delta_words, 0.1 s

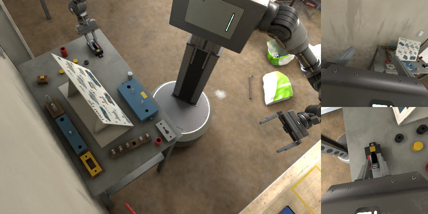R -271 1184 966, 34 82 -47, -81 0 -59, 27. L 507 879 327, -90 18 -40, -42 -5 91, 110. Base. Camera 1231, 8 90 44, 100 -9 0

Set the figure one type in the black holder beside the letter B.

R up 2 L right 0 B500500500
